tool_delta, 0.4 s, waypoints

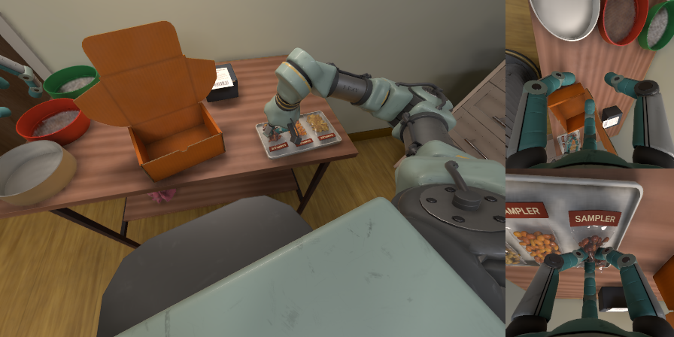R 67 456 445, -11 95 29, -97 -16 16, 8, tips 0 -10 147, 11 9 147, -10 6 148. L -454 238 323, -14 94 32, -73 -31 61, 51, tips 0 34 147, 29 -17 147, -29 -17 146. Base. Camera 486, 0 83 55, 100 0 0

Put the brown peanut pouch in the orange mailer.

R501568431496508466492t500507497i492494496m510495495 L500500500500500500501t500500500i501500500m499500501 B500500500
